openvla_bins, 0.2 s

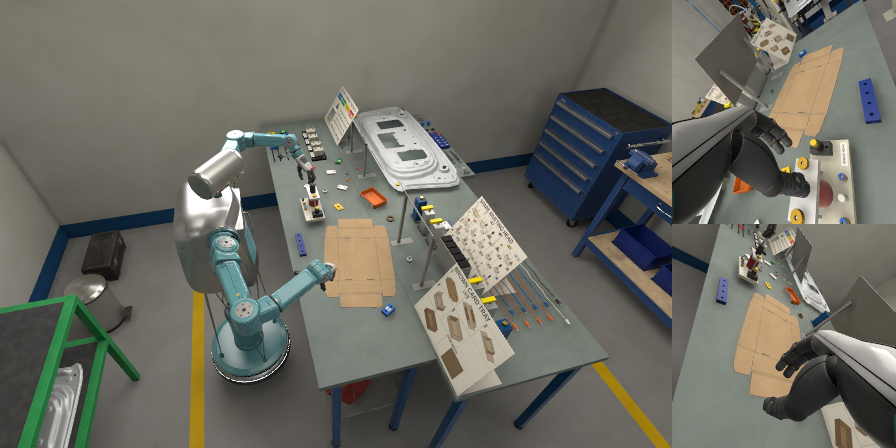R -36 239 1518, 0 73 69, 41 -63 66, 40, tips 15 19 124, 24 74 125, 7 74 125. L -164 -240 2030, -1 72 70, -81 -41 42, 40, tips 15 -19 124, 24 -74 125, 6 -74 125. Base. Camera 1466, 0 -73 -69

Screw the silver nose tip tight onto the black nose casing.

128 128 128 128 128 128 106 128 128 128 128 128 128 128 128 128 118 136 118 127 92 92 106 128 128 128 128 128 128 128 128 128 128 128 128
